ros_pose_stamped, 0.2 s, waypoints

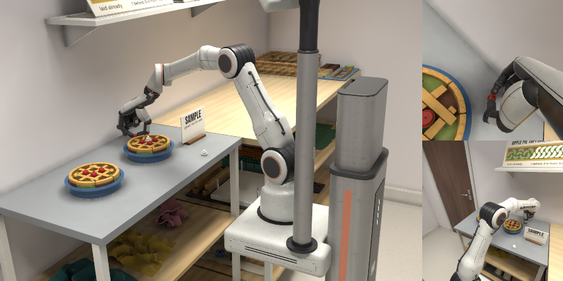R 759 -131 878, 0 -1 -100, 97 25 -1, 4, tips 24 47 154, 26 82 157, 9 62 91, -14 58 82, -31 59 74. Base. Camera -468 1327 1564, 48 -80 -35, -86 -50 -4
pose: {position: {x: 0.7588, y: -0.1306, z: 0.8783}, orientation: {x: -0.612, y: -0.791, z: 0.004, w: 0.000}}
gripper: {position: 0.0039}
thumb: {thumb_x: 0.0245, thumb_y: 0.0470, thumb_z: 0.1543}
index: {index_x: 0.0255, index_y: 0.0822, index_z: 0.1567}
middle: {middle_x: 0.0092, middle_y: 0.0622, middle_z: 0.0913}
ring: {ring_x: -0.0137, ring_y: 0.0582, ring_z: 0.0815}
little: {little_x: -0.0306, little_y: 0.0586, little_z: 0.0737}
base: {forward: 0.0000, left: 0.0000, turn_left: 0.000}

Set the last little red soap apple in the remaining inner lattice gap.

pose: {position: {x: 0.7536, y: -0.1120, z: 0.9039}, orientation: {x: -0.601, y: -0.799, z: 0.004, w: 0.001}}
gripper: {position: 0.0000}
thumb: {thumb_x: 0.0252, thumb_y: 0.0522, thumb_z: 0.1522}
index: {index_x: 0.0266, index_y: 0.0770, index_z: 0.1542}
middle: {middle_x: 0.0092, middle_y: 0.0635, middle_z: 0.0896}
ring: {ring_x: -0.0140, ring_y: 0.0586, ring_z: 0.0803}
little: {little_x: -0.0303, little_y: 0.0588, little_z: 0.0729}
base: {forward: -0.0001, left: 0.0000, turn_left: 0.000}
